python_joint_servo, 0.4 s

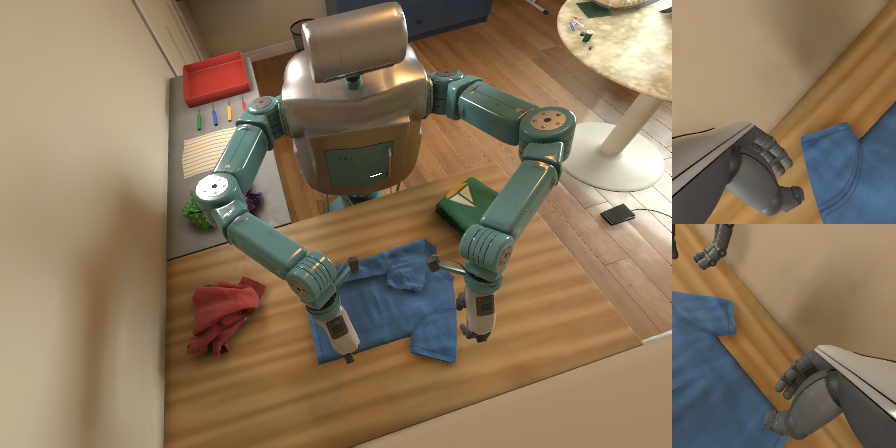R joints 113 21 -94 70 83 -69 32, 671 -96 87, -19 -7 -98, 93 32 -21, 27, tips 15 26 124, 21 67 125, 4 68 125. L joints 121 28 -107 77 86 -70 57, 660 168 87, -25 -3 -97, -96 -10 25, 27, tips 15 -26 124, 21 -68 125, 4 -68 125. Torso joints 150. Base. Camera 859 -45 818, -55 -5 -83, 8 99 -12
right.servo_j([1.965, 0.361, -1.638, 1.215, 1.443, -1.202, 0.564])
right.gripper.move(0.027)
right.move_thumb(0.015, 0.026, 0.124)
right.move_index(0.021, 0.067, 0.125)
right.move_middle(0.004, 0.068, 0.125)
left.servo_j([2.114, 0.489, -1.870, 1.344, 1.503, -1.223, 0.990])
left.gripper.move(0.027)
left.move_thumb(0.015, -0.026, 0.124)
left.move_index(0.021, -0.068, 0.125)
left.move_middle(0.004, -0.068, 0.125)
torso.move(0.150)
base.move(0.000, 0.000, 0.000)

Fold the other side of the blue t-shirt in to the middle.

right.servo_j([1.935, 0.481, -1.651, 1.331, 1.329, -1.103, 0.653])
right.gripper.move(0.033)
right.move_thumb(0.015, 0.023, 0.124)
right.move_index(0.021, 0.071, 0.125)
right.move_middle(0.004, 0.071, 0.125)
left.servo_j([2.056, 0.435, -1.853, 1.286, 1.411, -1.074, 0.892])
left.gripper.move(0.039)
left.move_thumb(0.015, -0.020, 0.124)
left.move_index(0.021, -0.074, 0.125)
left.move_middle(0.004, -0.074, 0.125)
